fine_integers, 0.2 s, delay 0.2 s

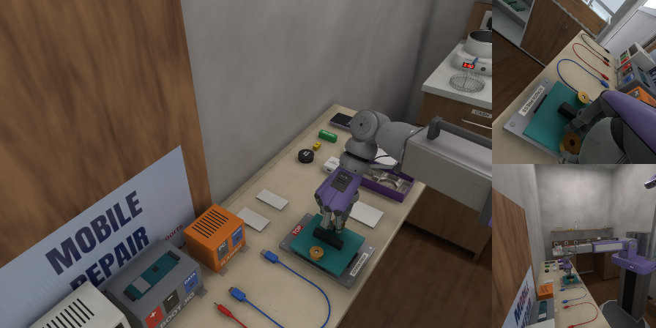R 612 -196 949, -3 -6 -100, 35 94 -7, 21, tips 14 27 122, 24 62 123, 5 64 122, -8 28 64, -17 31 56. Base. Camera 539 393 1618, 35 -68 -65, -91 -42 -5
61156,-19596,94875,-5533,-30766,1051,2091,1375,2678,12161,2423,6186,12274,547,6352,12235,-825,2816,6423,-1727,3106,5629,0,0,0

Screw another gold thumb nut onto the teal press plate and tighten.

61116,-19911,95017,-5705,-30722,1058,744,1385,2595,12155,2428,6107,12278,547,6263,12241,-825,2915,6423,-1671,3120,5686,1,-21,-7
